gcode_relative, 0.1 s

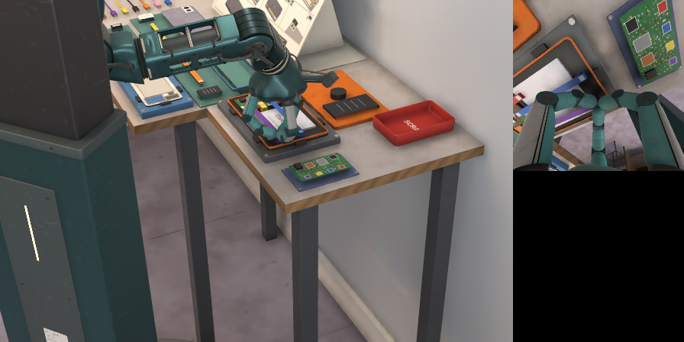R 281 -182 27, 0 0 -100, -98 18 0, 6, tips 0 -12 136, 9 5 135, -11 6 137. Base. Camera -898 -745 836, 74 38 -56, 44 -90 -4

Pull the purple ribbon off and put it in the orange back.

G91 G1 X-0.1 Y0.1 Z1.2 A0.0 B0.0 C0.0 S0.0
